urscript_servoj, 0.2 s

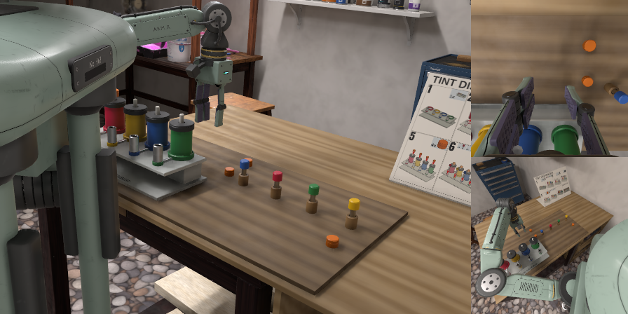R joints -21 115 77 90 -116 -102 -40, 660 -241 134, 0 1 -100, -57 -82 0, 44. Torso joints 597. Base. Camera -534 -393 498, 93 6 -36, 9 -99 6
servoj([-0.3713, 2.0086, 1.3382, 1.5764, -2.0221, -1.7884, -0.7010])
rq_move(161)
set_torso([0.597])
set_base([0.000, 0.000, 0.0000])

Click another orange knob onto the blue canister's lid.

servoj([-0.2643, 1.9811, 1.4007, 1.5453, -1.9827, -1.7389, -0.7469])
set_base([0.000, 0.000, -0.0002])
